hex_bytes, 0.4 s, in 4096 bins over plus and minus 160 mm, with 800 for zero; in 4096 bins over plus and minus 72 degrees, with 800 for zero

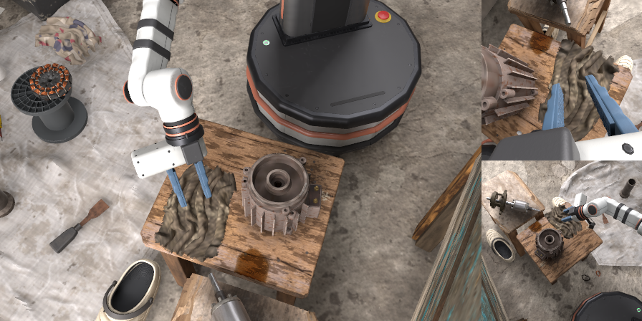R -92 834 393, 23 80 -56, -93 0 -37, 37. Camera 1314, -2 88 48, 100 3 0

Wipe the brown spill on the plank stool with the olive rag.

676814A0A8008008009D0
